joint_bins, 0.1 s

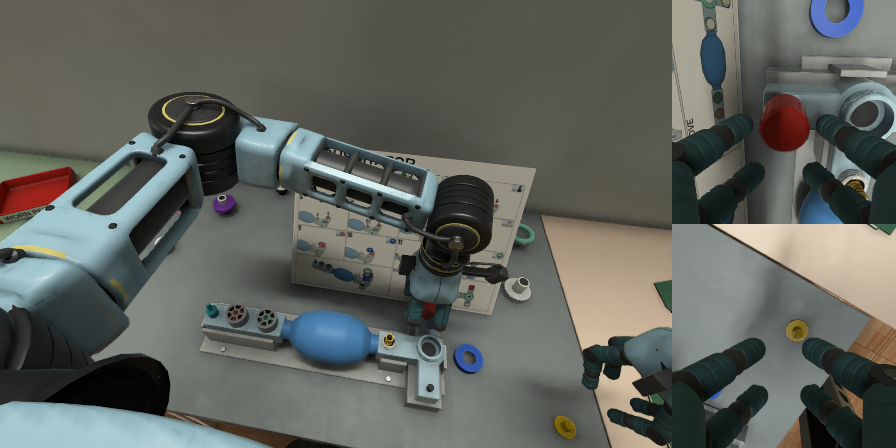R joints 108 73 -114 132 -91 81 15, 358 -251 132, 0 0 -100, -72 -69 0, 23, tips 19 -20 131, 19 20 131, -19 20 131, -19 -20 131. L joints 86 20 -97 104 -96 83 -79, 395 5 94, 0 0 -100, -96 -28 0, 40, tips 19 28 131, 19 -28 131, -19 -21 130, -19 21 130. Torso joints 669. Base. Camera 123 31 585, 58 27 -77, 42 -91 0

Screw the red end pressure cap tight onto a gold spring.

128 128 128 128 128 128 128 53 128 128 128 128 128 128 128 128 128 128 128 128 126 127 130 129 126 129 174 89 128 128 128 128 128 128 128 127 128 128 128 128 128 128 128 128
